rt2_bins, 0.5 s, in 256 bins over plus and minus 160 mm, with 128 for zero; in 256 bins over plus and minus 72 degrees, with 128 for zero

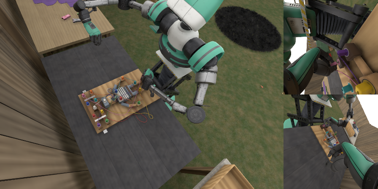R 454 -345 224, 19 8 -98, -39 92 0, 11, tips 22 31 124, 21 63 126, 5 50 120, -9 33 67, -20 34 60. L 234 -42 64, 8 -70 -71, 99 12 0, 1, tips 23 -35 125, 21 -59 126, 5 -44 116, -9 -33 67, -20 -34 60. Base. Camera 671 409 928, -34 -33 -88, -83 55 12

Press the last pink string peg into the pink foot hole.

0 128 128 128 128 128 128 225 128 128 128 128 128 128 128 128 128 128 128 128 128 128 128 128 132 127 128 128 128 254 127 127 128 128 131 127 128 127 128 128 128 128 128 128 128 128 128 128
